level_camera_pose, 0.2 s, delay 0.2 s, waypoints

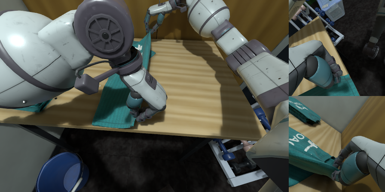R 36 323 779, -30 95 7, -94 -31 12, 2, tips 22 45 154, 31 70 154, 6 65 156. L -18 324 180, -31 95 2, -95 -31 7, 0, tips 19 -51 152, 30 -64 155, 6 -59 152. Base. Head -30 52. Camera 420, 0 79 62, 100 0 0
R509581445470595507406469512002t500500500i500500500m500500500 L495581295469595502405469507000t500500500i500500500m500500500 B500500500 E500500

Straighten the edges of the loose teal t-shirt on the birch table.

R519590444471595507405470512000t501518494i499490496m500492496 L506590294470595503405469507000t507470486i497525488m501505497 B500499500 E502500
